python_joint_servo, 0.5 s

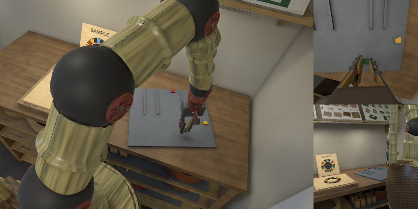R joints 11 29 40 84 -1 26 -43, 583 -107 951, 1 -1 -100, 55 -84 1, 21. Torso joints 415. Base. Camera -10 -185 1768, 60 24 -76, 49 -86 11
arm.servo_j([0.189, 0.508, 0.697, 1.470, -0.013, 0.453, -0.759])
arm.gripper.move(0.021)
torso.move(0.415)
base.move(0.000, 0.000, 0.000)

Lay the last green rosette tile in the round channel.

arm.servo_j([-0.099, 0.427, 0.739, 1.560, -0.071, 0.417, -0.209])
arm.gripper.move(0.016)
